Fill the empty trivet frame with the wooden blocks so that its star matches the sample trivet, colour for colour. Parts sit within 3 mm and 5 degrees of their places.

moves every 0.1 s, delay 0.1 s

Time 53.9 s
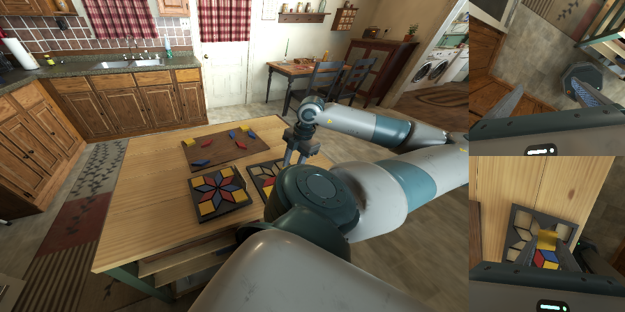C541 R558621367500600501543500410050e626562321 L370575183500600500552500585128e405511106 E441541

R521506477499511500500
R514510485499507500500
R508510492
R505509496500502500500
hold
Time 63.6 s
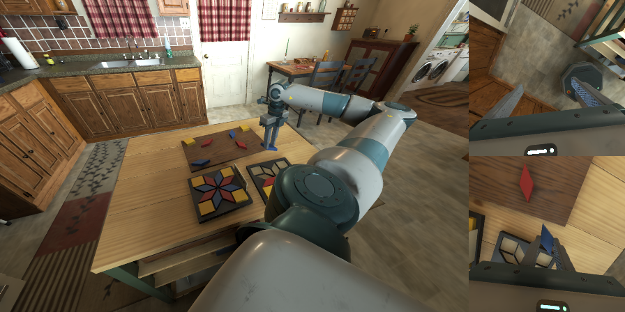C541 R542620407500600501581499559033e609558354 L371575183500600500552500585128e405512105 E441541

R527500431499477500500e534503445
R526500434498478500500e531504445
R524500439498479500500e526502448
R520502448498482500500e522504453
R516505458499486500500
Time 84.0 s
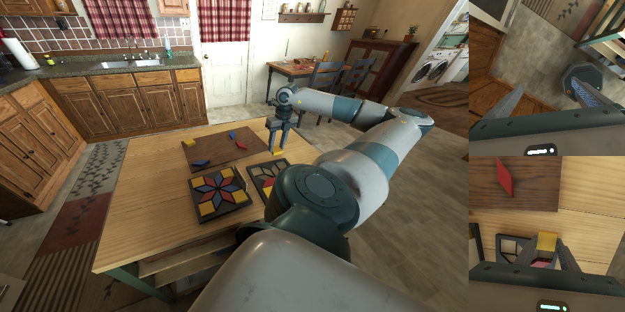C541 R549622403500600501595499532050e614559347 L370576183500600500552500585128e405512105 E441541

R514507471499501500500e515503474 Le500497500
R510509480
R506509489
R503509494
hold
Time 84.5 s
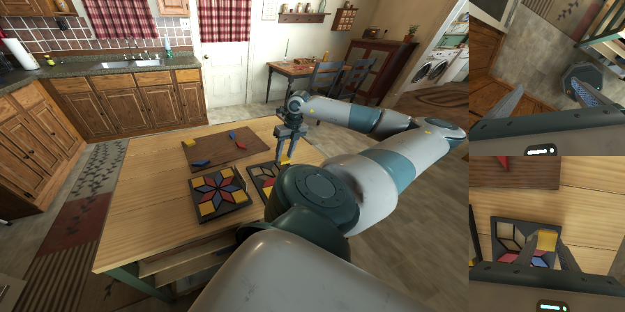C541 R555625391500600500595500530050e620560336 L370576183500600500552500585128e405512105 E441541

hold
hold
R501500500
hold
hold
hold
R500499499
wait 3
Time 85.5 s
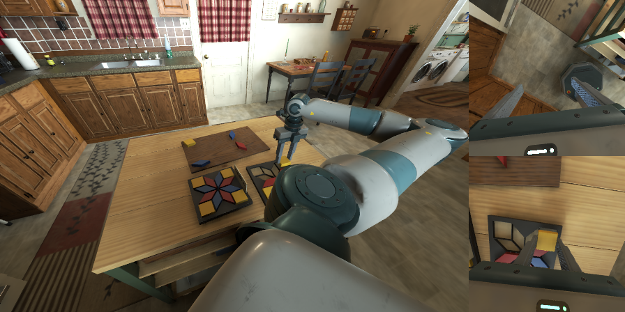C541 R555627390500600500595500530050e620560336 L370576183500600500552500585128e405512105 E441541

hold
R500503500
R499507500
R500510501
R500512500
R501511500
R500510499
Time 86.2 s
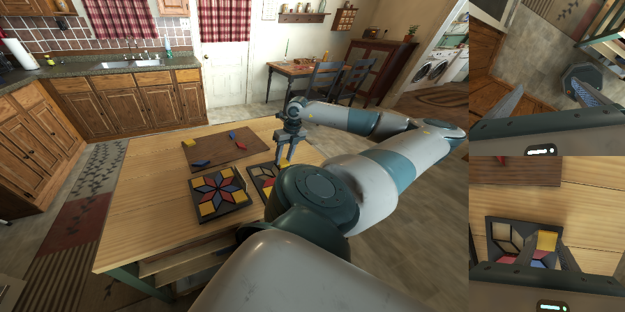C541 R555630391500600500595500530050e620560336 L370576183500600500552500585128e405512105 E441541

R500507499
R500505499500500500510
R500503499500500500507
R500501500
hold
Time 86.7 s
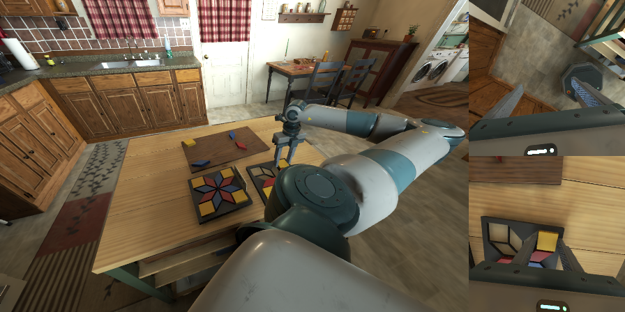C541 R555633391501600500595499530057e620561336 L370576183500600500552500585128e405512105 E441541

R500498500
R500493499e500502500
R500487500e500502500
R498480502e499502502
R495475505
R488476512500499500500
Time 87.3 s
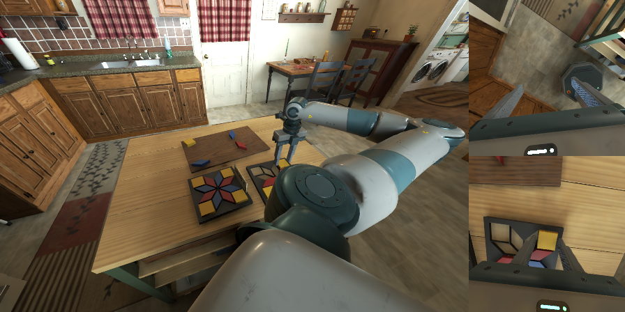C541 R555630391500600500595499530057e620561337 L370576183500600500552500585128e405512105 E441541

R481479520500499500492
R472485529500498500500
R465490536500498500500e471497544
R459495542500497500500e465497549
R456497545500497500500e459498551
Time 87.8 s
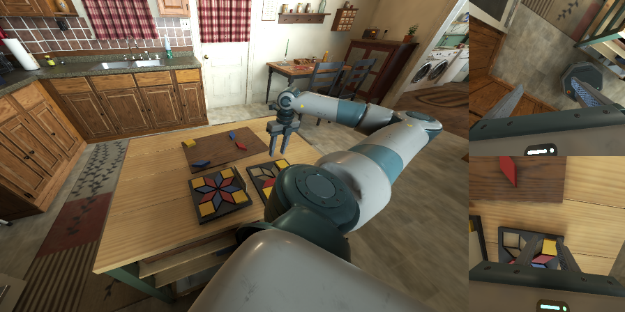C541 R547623399500600500595500532049e613560347 L370577183500600500552500585128e405512105 E441541

R453498547500497500500e456497550
R453498548500497500500e453497548
R452499549501497500500
R452499549501497500500
R452499548501497500500
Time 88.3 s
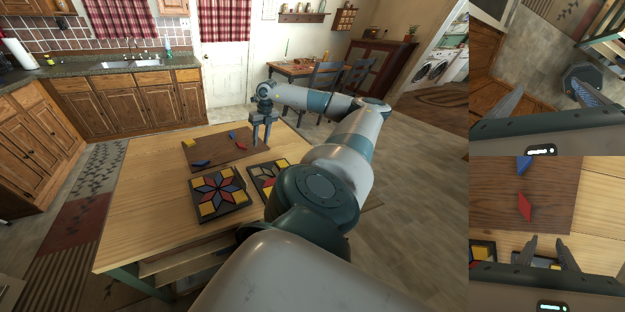C541 R529622418500600499593500536049e596558367 L370576183500600500552500585128e405512105 E441541

R452499548501497500500
R452499549502497501500
R453499549502497501500
R455499547502497500500
R458500543501497500500
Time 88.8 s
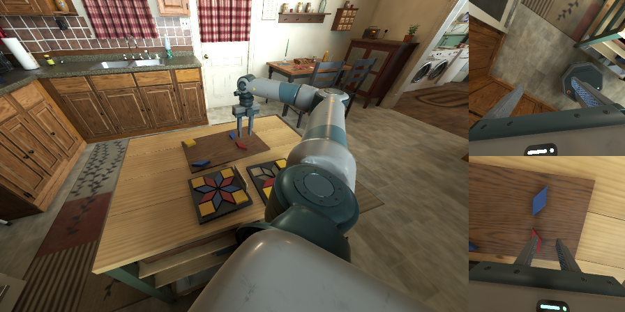C541 R510622437500600499592500539049e574556382 L371576183500600500552500585128e405512105 E441541

R463502537
R470505530501498500500
R479507522
R487507514
R494505508
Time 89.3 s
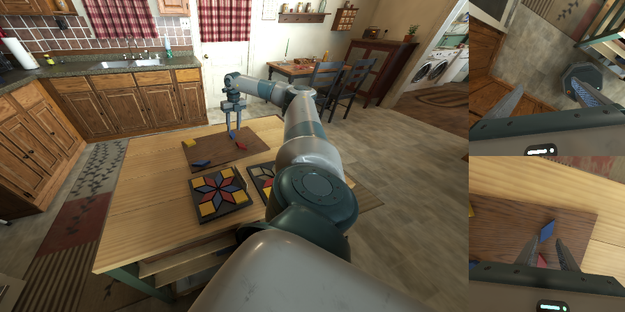C541 R496624452501600499591500542049e554556390 L371576182500600500552500585128e406512105 E441541

R497503503
hold
hold
hold
hold
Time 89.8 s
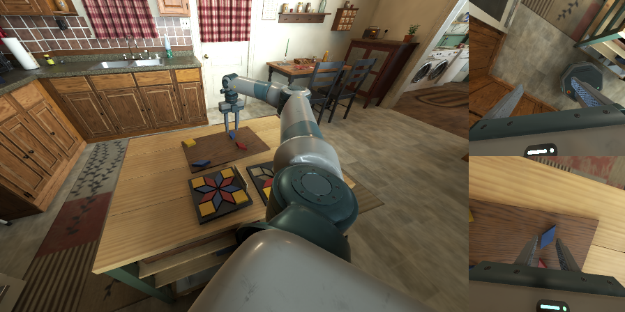C541 R494626454501600500591500542049e551557391 L371576182500600500552500585128e406512105 E441541

hold
hold
R501499499
R502499499
hold
R501498499
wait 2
R501504499
R502510499
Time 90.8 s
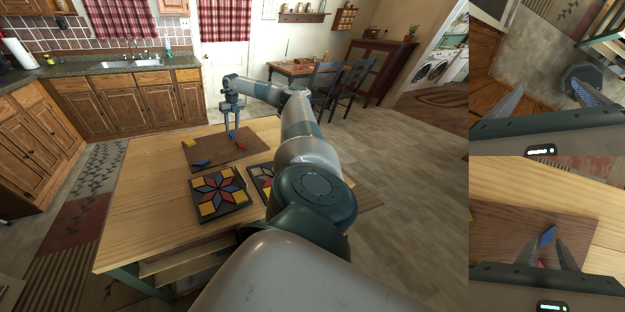C541 R495626454500600500591500542049e551557391 L371576182500600500552500585128e405512105 E441541

R502515499e501501500
R502516499
R501512499
R501508499
hold
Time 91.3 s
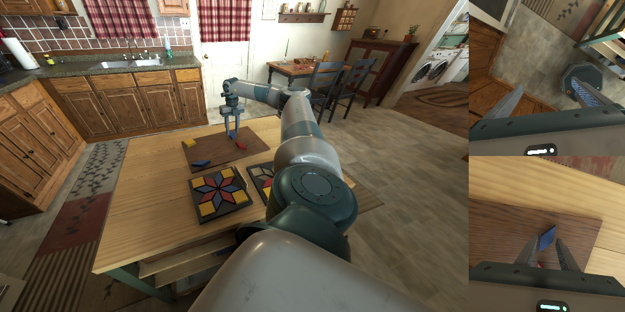C541 R495631454501600500591500542049e551557390 L371576182500600500552500585128e406512105 E441541

hold
hold
R500499499500500500476
hold
hold
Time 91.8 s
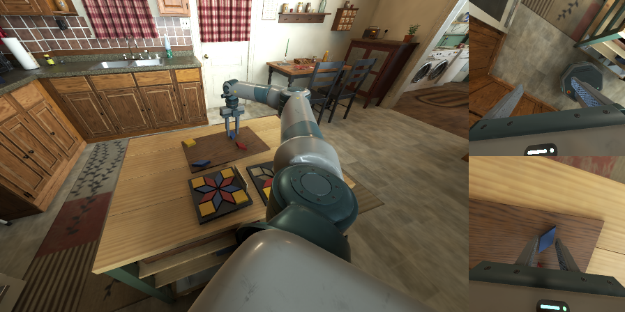C541 R495632454501600500591500542034e551558391 L371576182500600500552500585128e406512105 E441541

hold
R501498499
R501493499
R501487498
R502481496
R505477493
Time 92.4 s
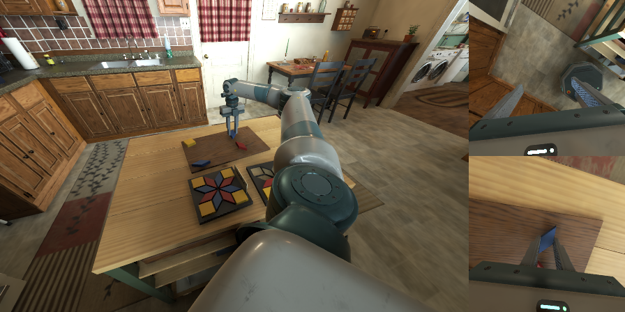C541 R495630454501600500591500542033e551557390 L371576182500600500552500585128e406512105 E441541

R510477486500501500500
R515479479
R522485469500502500500
R528490460500502500500
R534494452500503500500
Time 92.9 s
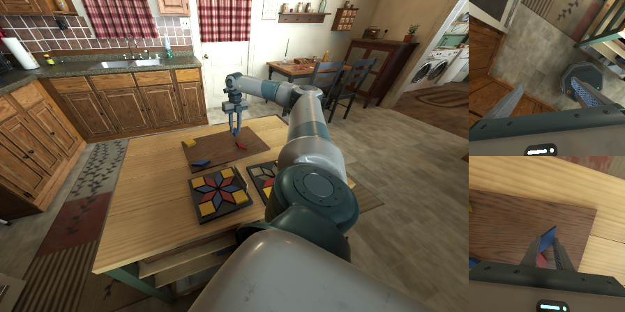C541 R500623447501600500591499541033e559556388 L371576182500600500552500585128e406512105 E441541

R538497446
R541498443499503501500
R542499441499503501500e556503467
R542499440498503500500e554505464 Le499500501
R542500440498503500500e552506462
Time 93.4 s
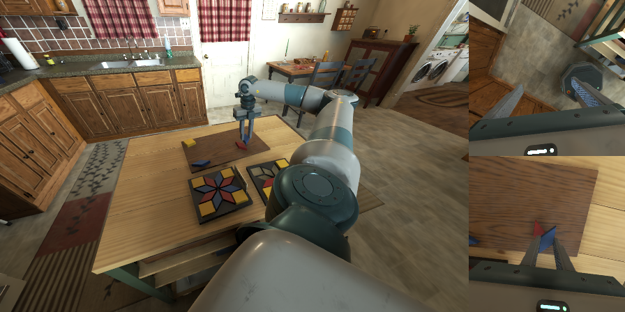C541 R515622426500600501593500538033e582556378 L371576183500600500552500585128e405512105 E441541

R542499440498503500500e549507460
R542500439499503500500
R542500440499503500500
R541500441499503500500
R539499444499503500500e540504452
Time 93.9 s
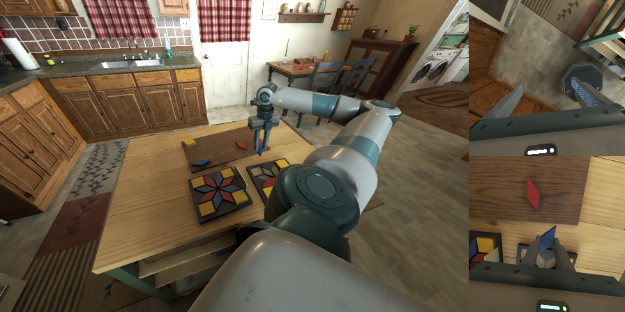C541 R531622403500600501594500534033e602559361 L371576183500600500552500585128e405512105 E441541

R536500448e536504453
R531502455499502500500e528505459
R526504464
R519507474499502500500
R512510483
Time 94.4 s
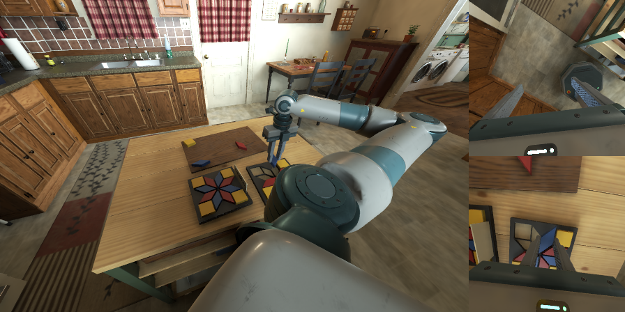C541 R543623386500600501595500531033e616560344 L370576183500600500552500585128e405512105 E441541

R507510490
R504508495
R502505498
R501503499
hold
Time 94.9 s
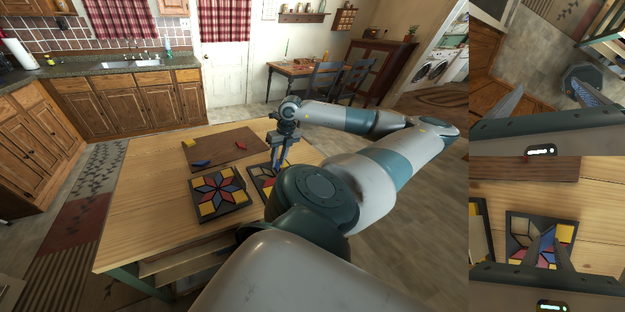C541 R546626382500600500595500530033e618560339 L370576183500600500552500585128e405512105 E441541

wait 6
R500499500
hold
hold
R501503499
R501507499
R501511499
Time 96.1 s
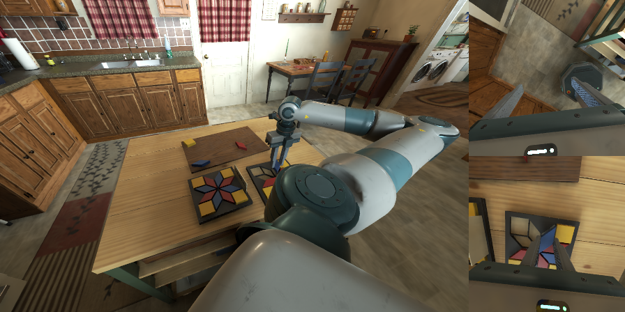C541 R546627382500600500595500530033e618560339 L370576183500600500552500585128e405512105 E441541

R500512499500499500500
R500510500
R500507500500500500510
R501504500500500500507
Re501504499
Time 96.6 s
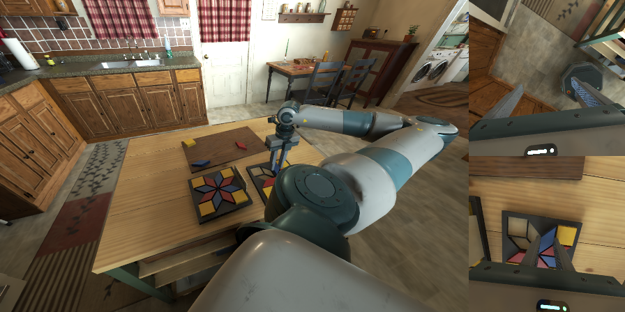C541 R546631382500600500595500531042e618560339 L370576183500600500552500585128e405512105 E441541

R501500499
R500498499
R500494499
R500489500
R498483502500499500500
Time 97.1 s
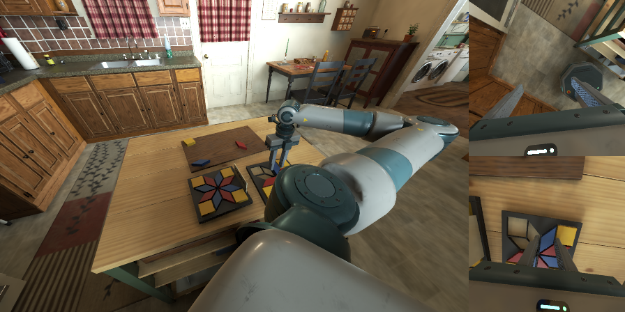C541 R546630382500600500595500531040e618560339 L370575183500600500552500585128e405511105 E441541

R495479505500497500500
R490479511500493500500
R483482518500490500508
R476487527500485500500e477499534
R469492534500482500500e471499541
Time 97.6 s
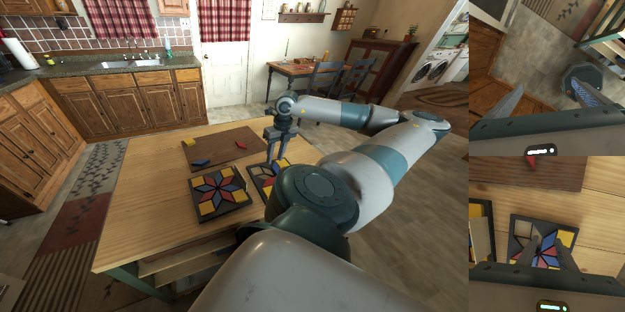C541 R542622386500600500593500538048e616558343 L370575183500600500552500585128e405511106 E441541

R464496540500478500500e467499544
R461498543500477500500e462498546
R460499545501476500500
R459499546501475500500
R459499546501475500500
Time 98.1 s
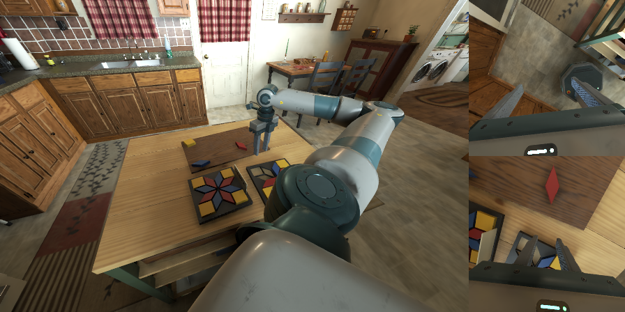C541 R528622403500600499577500563048e603559360 L370576183500600500552500585128e405512105 E441541

R459499545501475500500
R460499543501476501500
R462500541501477501500
R467502535501480501500
R474505529501484500500
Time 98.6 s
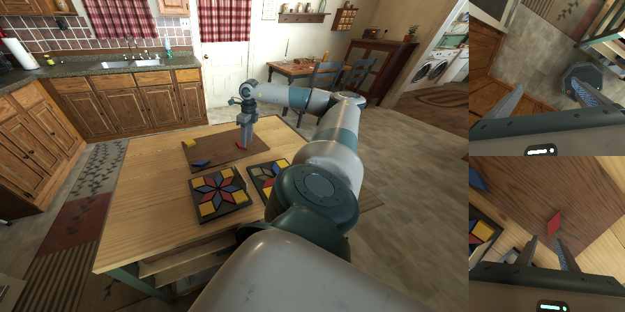C541 R512623420500600499552501585048e586557375 L371576183500600500552500585128e405512105 E441541

R482507520501489500500
R488507513501493500500
R494505506
R497503503
hold
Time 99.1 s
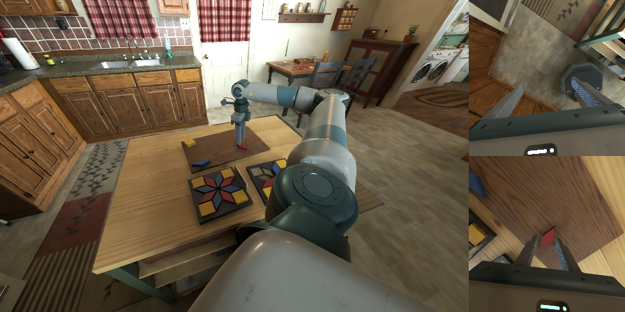C541 R506625427500600500541500591048e577556380 L371576182500600500552500585128e405512105 E441541

hold
hold
hold
R502505499
R503511499
R504516500
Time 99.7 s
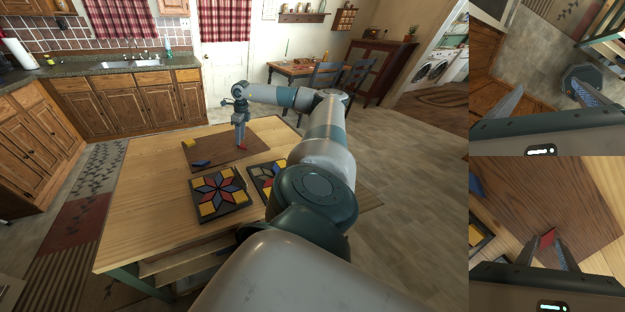C541 R506627427500600500541500591048e576557381 L371576183500600500552500585128e405512105 E441541

R503517500
R502514500
R501510499
hold
hold
